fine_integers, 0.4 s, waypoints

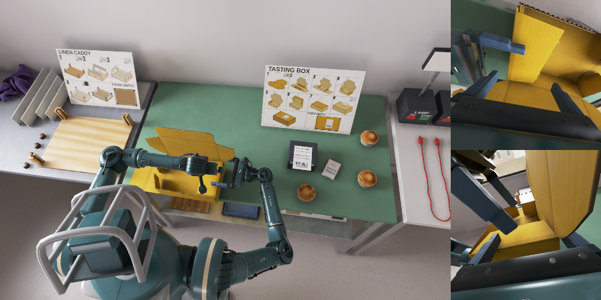R 469 -126 89, 5 99 -13, 100 -5 -1, 110. L 450 -95 134, 38 0 -92, -3 100 -2, 110. Base. Camera -50 -359 1220, 48 16 -86, 17 -98 -9
46863,-12601,8903,-13443,-12681,-11736,10996,45014,-9455,13390,-387,27484,-146,10988,0,0,0

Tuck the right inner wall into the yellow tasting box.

46749,-12553,8187,-13465,-12899,-11698,10981,45751,-10746,13551,652,27063,-273,10988,-1,-3,0
